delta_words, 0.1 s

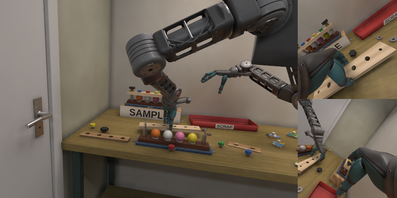R 375 166 1174, -50 87 0, -87 -50 2, 96, tips 15 -12 123, 21 106 124, 4 106 125, -13 107 122. L 132 356 997, 0 100 -1, -8 -1 -100, 48, tips 16 -14 125, 21 -77 125, 4 -77 125, -13 -77 122. Base. Camera 1263, 1 22 98, 100 -6 0

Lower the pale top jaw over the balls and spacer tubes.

R right 0 L up 49 near 12 cw 2 close 14t503454484i499528492m500515496r500507499 B500500500
